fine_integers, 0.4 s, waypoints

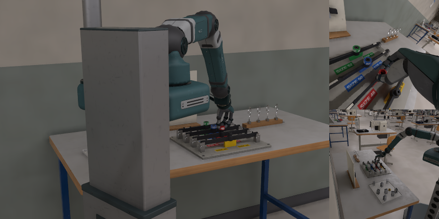R 702 288 91, -1 31 -95, 100 -2 -2, 19, tips 15 30 124, 21 62 125, 4 65 125. Base. Camera -739 -792 593, 69 69 -23, 71 -71 -1
70210,28813,9138,-20657,-20276,-3087,1851,1498,2997,12431,2066,6172,12533,408,6523,12469,0,0,0

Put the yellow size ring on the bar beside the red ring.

70222,28788,7886,-20637,-20285,-3113,343,1678,4237,12084,2020,5342,12297,429,6227,12371,-2,0,3
